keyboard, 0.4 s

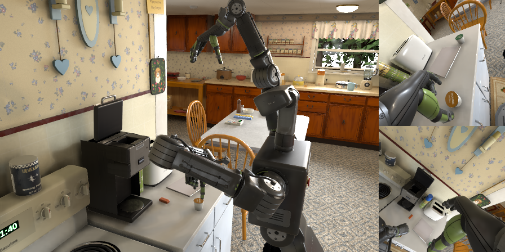R 67 83 1185, 0 100 0, -91 0 41, 96, tips 15 -12 123, 21 106 124, 4 106 125, -13 107 122, -28 104 102. L 48 645 1161, 0 100 -1, 33 -1 -94, 50, tips 15 -3 125, 15 -91 125, 6 -44 75, -10 -40 66, -21 -39 59. Camera 1654, 0 29 96, 100 -1 0

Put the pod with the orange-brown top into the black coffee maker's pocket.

L> a1 f29 w1 j1 x8 thumb 0 -6 0 index 1 7 0
